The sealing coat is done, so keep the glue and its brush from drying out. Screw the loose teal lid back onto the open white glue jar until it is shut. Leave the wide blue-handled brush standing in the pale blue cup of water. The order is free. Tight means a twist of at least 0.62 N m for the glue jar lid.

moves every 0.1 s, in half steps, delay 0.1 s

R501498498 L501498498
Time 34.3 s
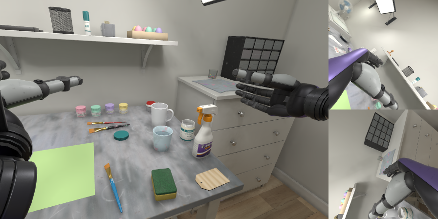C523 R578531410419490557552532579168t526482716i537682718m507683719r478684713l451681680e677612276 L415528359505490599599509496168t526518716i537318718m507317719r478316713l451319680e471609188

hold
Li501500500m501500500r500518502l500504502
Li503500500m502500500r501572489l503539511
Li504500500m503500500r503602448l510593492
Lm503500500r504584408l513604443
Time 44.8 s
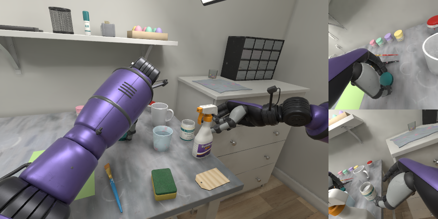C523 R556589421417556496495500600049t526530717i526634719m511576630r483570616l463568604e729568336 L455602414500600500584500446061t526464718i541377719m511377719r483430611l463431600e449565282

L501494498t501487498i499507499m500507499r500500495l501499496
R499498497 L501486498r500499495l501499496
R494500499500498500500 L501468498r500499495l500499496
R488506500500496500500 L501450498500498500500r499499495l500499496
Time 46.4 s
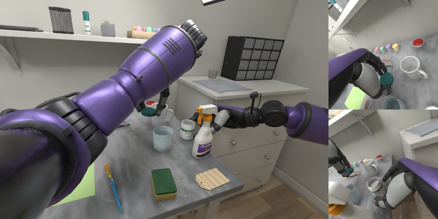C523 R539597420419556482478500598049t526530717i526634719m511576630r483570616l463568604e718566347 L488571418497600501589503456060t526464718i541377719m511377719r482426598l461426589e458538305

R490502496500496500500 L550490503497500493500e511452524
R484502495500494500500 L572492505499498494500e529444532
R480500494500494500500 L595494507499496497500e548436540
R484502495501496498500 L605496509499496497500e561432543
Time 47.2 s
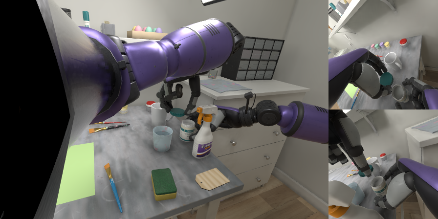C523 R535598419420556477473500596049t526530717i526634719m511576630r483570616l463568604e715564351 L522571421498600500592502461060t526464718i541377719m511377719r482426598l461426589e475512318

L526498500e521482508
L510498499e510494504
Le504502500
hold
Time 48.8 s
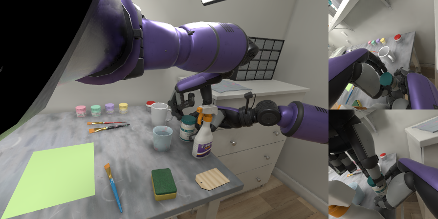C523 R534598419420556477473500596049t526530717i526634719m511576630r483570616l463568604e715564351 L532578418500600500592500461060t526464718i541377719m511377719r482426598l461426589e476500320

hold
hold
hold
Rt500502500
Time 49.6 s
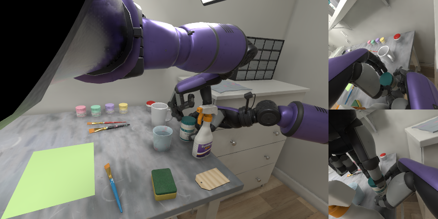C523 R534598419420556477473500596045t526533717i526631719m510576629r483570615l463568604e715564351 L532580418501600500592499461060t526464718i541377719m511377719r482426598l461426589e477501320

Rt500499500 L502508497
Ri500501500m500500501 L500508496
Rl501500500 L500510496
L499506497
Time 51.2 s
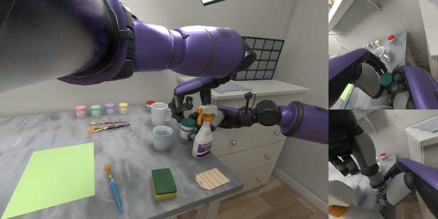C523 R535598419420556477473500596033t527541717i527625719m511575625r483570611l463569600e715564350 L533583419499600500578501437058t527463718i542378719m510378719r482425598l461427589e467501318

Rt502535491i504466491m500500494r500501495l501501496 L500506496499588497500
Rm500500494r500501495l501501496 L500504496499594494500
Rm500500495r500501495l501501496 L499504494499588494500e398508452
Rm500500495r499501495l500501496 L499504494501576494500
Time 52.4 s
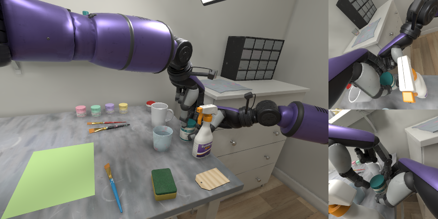C523 R534598418420556477473500596034t526541717i527624719m511579609r482574598l461573589e715564350 L533583418499600500438499421058t527462718i542378719m510378719r482425598l461427589e432498302

L499506494499546497500
L500506496498546499500
L500506496498550499500e555558525
L500506496498552499500
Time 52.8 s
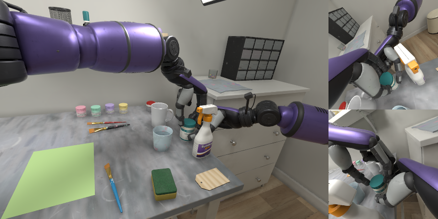C523 R534598418420556478473500596034t527541717i527624719m511579609r482574598l461573589e715565350 L533583418500600501413500450058t527462718i542378719m510378719r482425598l461427589e436506304

L501506494498554499500
L501506494497554501500
L503506495498554503500
L503506495498536503500
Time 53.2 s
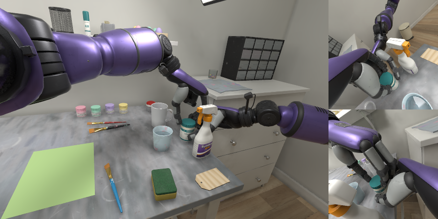C523 R534598418420556478473500596034t527541717i527624719m511579609r482574598l461573589e714565350 L533583418501600501400501491058t527462718i542378719m510378719r482425598l461427589e450510310

L503504495498512503500
hold
L501504494
L500498496500500500500
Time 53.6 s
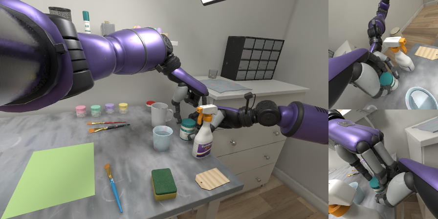C523 R534598418420556477473500596034t526541717i527624719m511579609r482574598l461573589e715564350 L533583418500600500400500496058t526462718i542378719m510378719r482425598l461427589e454509312

hold
hold
hold
L500498496
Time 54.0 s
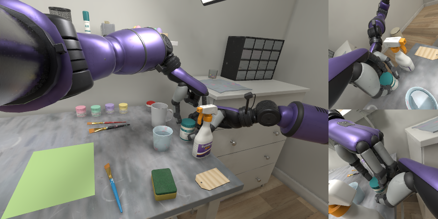C523 R534598418420556477473500596034t526541717i527624719m511579609r482574598l461573589e715564350 L533583418501600500400501496058t526462718i542378719m510378719r482425598l461427589e454509312

hold
hold
hold
hold
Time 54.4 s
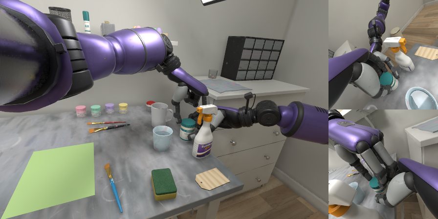C523 R534598418420556477473500596034t526541717i527624719m511579609r482574598l461573589e715564350 L533583418501600500400501496058t526462718i542378719m510378719r482425598l461427589e454509312

L500502496t501480496i498510498m500509497r501500499l500499500
L501506494499500502500t500498500i500501500m500501500r501500500l499500500
Lt500501500i500499500m500499500
Lt500502500i500497500m500498500
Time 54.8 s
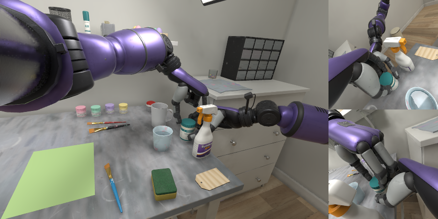C523 R534598418420556477473500596034t526541717i527625719m511579609r482574598l461573589e715564350 L533583418500600500400500496061t526465718i542377719m510377719r483425598l460427589e454509312

Lt501503500i500496500m500497500
L499504497500498500500t501505500i500493500m500493500r500501503l500500502
L499500497502482501500t501504500m501493500l502505505
L499496497501466503500t500501500r500503510l501502505
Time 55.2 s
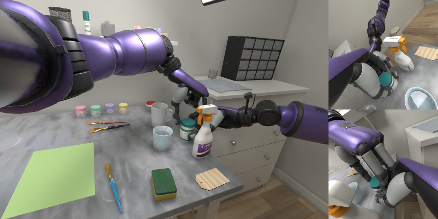C523 R534598419420556477473500596034t527541717i527625719m511579609r482574598l461573589e715564351 L533584418499600499400499490073t526469718i542370719m510370719r483426601l460429591e452510311

L498494496502452501500t500499500m501499500r500502506l502502509e453492480
L499494497503444499500t500498500r500501504l501500506
L500494496504444498500r500501503
L501496494503448495500r499501503l501500503e461494480
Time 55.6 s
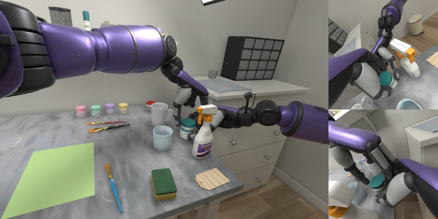C523 R534598419420556477472500596034t526541717i527625719m511579609r482574598l461573589e715564351 L532584418497600499412497452072t527468718i542369719m511369719r483428608l461431599e438505305

L499496497503452495500r499500504
L501494498504454498500m499500500r500500504l501500503
L498494499503452499500r500500504l501500502e494510494
L497496501502450501500l501501502e506520501
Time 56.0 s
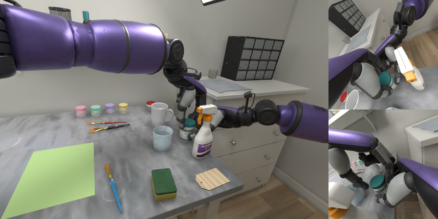C523 R534598419421556475471501596034t527541717i527625719m511579609r482574598l461573589e715563352 L533584417499600500436500423071t527467718i542369719m512371719r483429613l462431603e431501301

L496500502500450500500m498497501r500501503
L500500500499450502500r500501502
L502498497498452503500
L505498496500450504500
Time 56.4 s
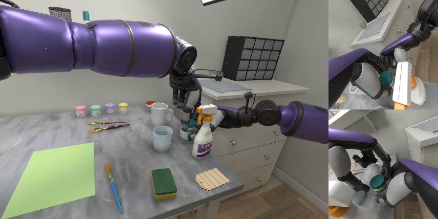C523 R534598419420556477472500596034t526541717i527625719m511579609r482574598l461573589e715564351 L532584418501600500471500404073t527467718i542369719m510368720r483430616l462432604e431501301

L504500498500442504500m501500499
L504500498500438504500e562502536
L504498498500434504500
L504496498497424505500e598502552
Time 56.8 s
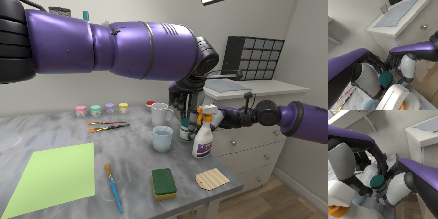C523 R534598419420556477473500596034t526541717i527625719m511579609r482574598l461573589e715564351 L532584418502600501520501402073t527467718i542369719m511368719r483430616l462432604e440502306

L504500498496416507500
L506500499495420508500
L507498497495432508500e620510542
L502496497497452508500
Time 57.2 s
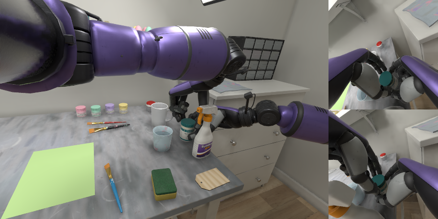C523 R534598419420556477473500596034t526541717i527625719m511579609r482574598l461573589e715564351 L532584418502600501572499431073t527467718i542369719m511368719r483430616l462432604e461504316

L502498497497472508500
L502500497499488506500
hold
hold
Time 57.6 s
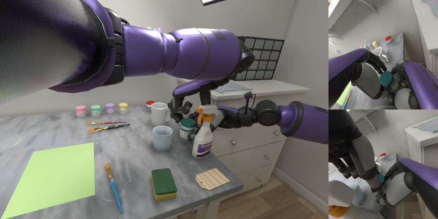C523 R534598419420556477473500596034t526541717i527625719m511579609r482574598l461573589e715564351 L533584418499600500581501442073t527467718i542369719m511368719r483430616l462432604e468504318

hold
Lt500495500i500505500m500504500
hold
Lt500495500i500505500m500504500
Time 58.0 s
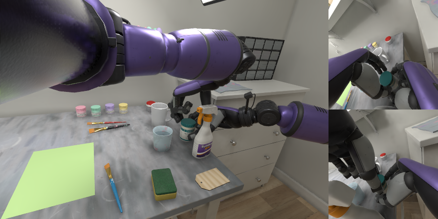C523 R534598419420556477473500596034t526541717i527625719m511579609r482574598l461573589e715564351 L532584418499600500581501441066t527464718i542373719m511372719r483430616l462432604e469504318

Lt499496500i500505500m500504500
Lt499501500i499500500m500504501
L502502497m500504501
Lt500496500i499502500m500501500
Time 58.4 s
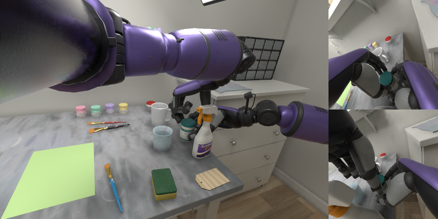C523 R534598419420556477473500596034t526541717i527625719m511579609r482574598l461573589e715564351 L532584418499600500581501441064t526464718i541373720m511375720r483430616l462432604e469504318

L502504497t501483497i499509499m499506498r500499497l501499497
L499502497498506499500t502471493i499515497m499512495r500500495l501499495
L499502497498522499500t503466491i499518496m499515495r500500495
L499502497500538500500r500500495l501499496
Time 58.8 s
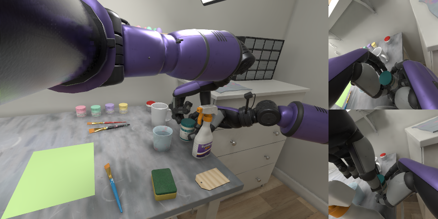C523 R534598419420556477473500596034t527541717i527625719m511579609r482574598l461573589e715564351 L533585418499600499576501435058t526460717i542375719m510377718r483430611l463431600e466504317

L499502497501552498500t502467492i498519496m500515496r500499495l501499496
L497500498499560497500r500499495l501499496
L497502498499560497500t503467492r500499495l500499496
L499502497500558496500r499499495l500499496
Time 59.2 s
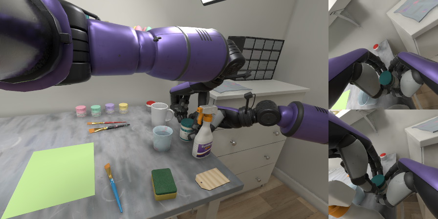C523 R534598419420556477473500596034t527541717i527625719m511579609r482574598l461573589e715565351 L532585418497600499543501410057t526460717i542375719m511377719r483429605l463429595e451503312

L499502497499558494500
L498502496499560494500r499499496l500499496
L498502496499558494500
L498502496501558494500r500498497l500498498
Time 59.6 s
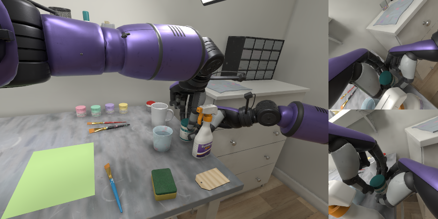C523 R534598419420556477473500596034t527541717i527625719m511579609r482574598l461573589e715565351 L532585418497600499498499400057t526460717i542375719m511377719r482428600l462428590e439503305

L498504496500558493500
L498504496499556494500r500497499
L499506497499556494500
L499506497498556496500
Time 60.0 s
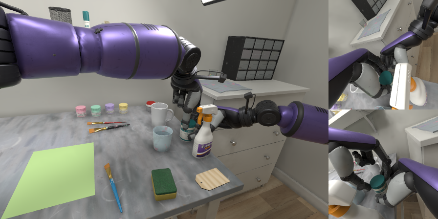C523 R534598418420556477473500596034t527541717i527625719m511579609r482574598l461573589e715565351 L532585418497600500454499411057t526460717i542375719m511377719r483425598l461426589e432505301

L498508496498556496500
L499508497498556496500
L500510496498558499500
L502510497498552499500
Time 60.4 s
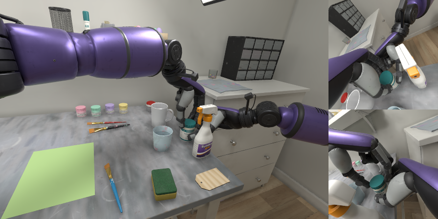C523 R534598419419555478474500597035t528540718i527623719m511579609r482574598l461573589e715566349 L532585419499600501420500439057t531460718i542375719m510379719r483425598l461426589e434509302

Rt502537490i504469492r500501499 L502510497497542501500t497466491m501512496r499499499
L500512496497538501500
L501512494497538501500t494466491
R499496497500494500500 L501512494496530502500
